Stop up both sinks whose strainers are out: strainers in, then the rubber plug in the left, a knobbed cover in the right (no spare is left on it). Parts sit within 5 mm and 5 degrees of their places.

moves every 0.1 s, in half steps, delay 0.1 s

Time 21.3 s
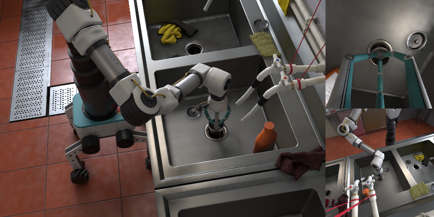C554 R529848480500600500511500599019t500485699i514509699m487509699e464736428

R500544500
R499544502
R499540502m457521504
R497532501
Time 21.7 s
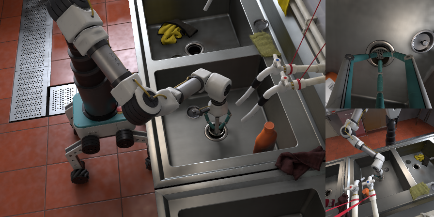C554 R530856480500600500511500599019t500485699i514509699m486509699e464740431

R497520501
R500510500
R499504502
Rm457520504
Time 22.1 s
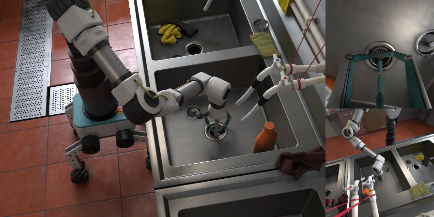C554 R530861479500600500511500599019t500484699i514509699m486509699e464742433

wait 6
Rm456520504
hold
hold
Rm456519504
hold
hold
R498498499t500492503i515511504m483507504
R498496499t500501501i502502502m497500502
